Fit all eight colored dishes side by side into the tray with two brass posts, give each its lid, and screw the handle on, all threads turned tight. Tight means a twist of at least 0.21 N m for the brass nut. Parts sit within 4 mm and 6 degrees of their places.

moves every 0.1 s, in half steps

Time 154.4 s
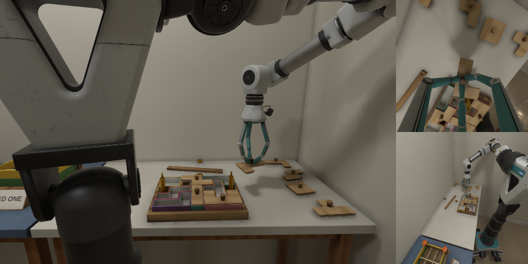C514 R544567417500600501507501400008t500491699i511506699m491505699e596453357

R408422487498412499500
R406432484498406499500
R400452478500398500500
R395474471500390500500
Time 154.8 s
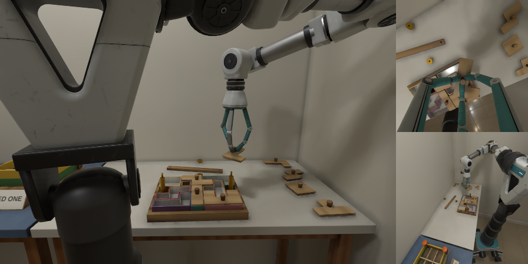C514 R527556414500600501562501422008t500491699i511506699m491505699e595457362

R393490462500386500500
R394498456500384500500
R396502448500384500500
R399506443500384500500
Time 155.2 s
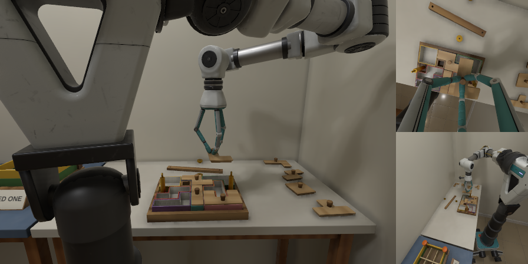C514 R510556407500600501597500474008t500491699i511506699m491505699e591468375

R403512436500384500500t500513495m521492491
R406518431500384500500
R410524424500382500500e439574571
R415526422500388500500e434570568
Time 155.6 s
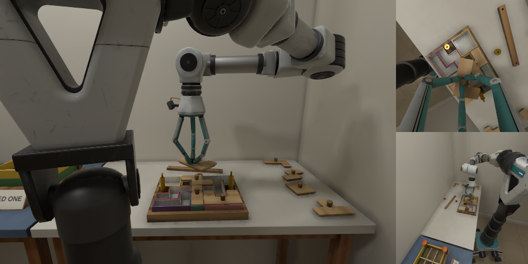C514 R491560394500600501584500554008t500491699i511506699m491505699e581483389

R438522440500416500500
R461516460500450500500
R478514474500472500500
R484512479500478500500
